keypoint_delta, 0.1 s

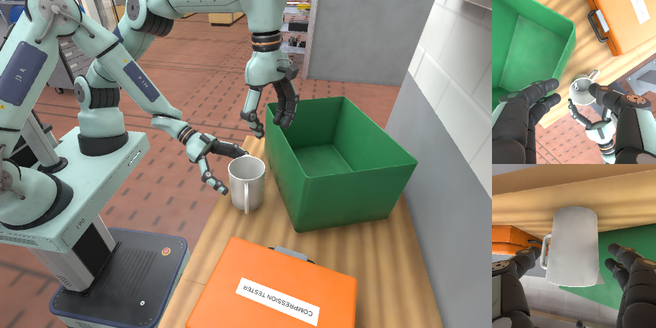R -40 536 602, 77 48 -42, 48 -1 88, 120, tips 0 -72 177, 15 71 178, -15 71 178. L 58 327 552, 10 99 -6, -76 4 -65, 51, tips 0 38 176, 15 -36 178, -15 -36 178. Camera 627, -1 63 77, 100 1 0

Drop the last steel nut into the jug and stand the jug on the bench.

R456466500522500509499499530t500499500i500501500m500501500 L500500500496500497503499503t500500500i500500500m500500500
